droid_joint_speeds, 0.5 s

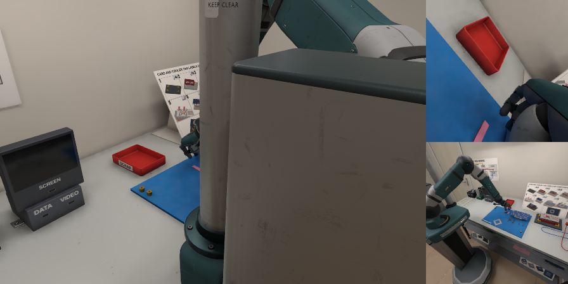R joints -63 51 102 -12 -23, 328 539 31, 25 -4 -97, 14 99 0, 29, tips 16 17 107, 16 77 107, 6 44 74. Torso joints 714. Base. Camera -274 30 478, 73 54 -43, 60 -80 2

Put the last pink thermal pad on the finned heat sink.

[0.00, 0.13, -0.07, -0.06, 0.00, 0.70, 0.000, 0.000, 0.000, 0.000, 0.000, 0.000, 0.000, 0.000, 0.000, 0.000, 0.000, 0.000, 0.000]
